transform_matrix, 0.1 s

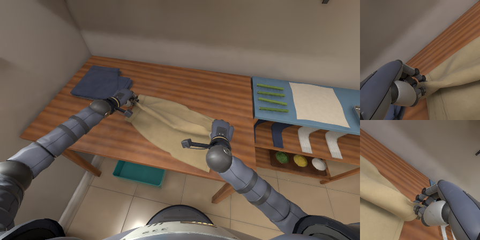R 449 -147 121, 34 -11 -93, 89 -28 36, 0, tips 20 50 120, 25 61 126, 5 53 124, -12 52 122, -27 54 109. L 656 229 71, 34 -12 -93, -88 30 -36, 0, tips 18 -48 121, 28 -59 126, 3 -58 125, -12 -52 122, -28 -53 109. Base. Camera 122 -1 687, 57 -1 -82, -1 -100 0
right matrix: 0.304 0.888 0.345 0.449 0.953 -0.284 -0.109 -0.147 0.001 0.362 -0.932 0.121; gripper: 0.000; thumb: 0.020 0.050 0.120; index: 0.025 0.061 0.126; middle: 0.005 0.053 0.124; ring: -0.012 0.052 0.122; little: -0.027 0.054 0.109
left matrix: -0.326 -0.881 0.342 0.656 -0.945 0.305 -0.116 0.229 -0.002 -0.361 -0.933 0.071; gripper: 0.000; thumb: 0.018 -0.048 0.121; index: 0.028 -0.059 0.126; middle: 0.003 -0.058 0.125; ring: -0.012 -0.052 0.122; little: -0.028 -0.053 0.109
base: 0.000 0.000 0.000

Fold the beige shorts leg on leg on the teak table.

right matrix: 0.304 0.875 0.377 0.432 0.953 -0.281 -0.117 -0.140 0.003 0.395 -0.919 0.103; thumb: 0.020 0.073 0.106; index: 0.020 0.038 0.116; middle: 0.005 0.048 0.121
left matrix: -0.334 -0.866 0.373 0.652 -0.942 0.305 -0.136 0.232 0.004 -0.397 -0.918 0.065; thumb: 0.020 -0.074 0.106; index: 0.019 -0.037 0.117; middle: 0.004 -0.048 0.120; ring: -0.012 -0.053 0.122
base: 0.000 0.000 0.001
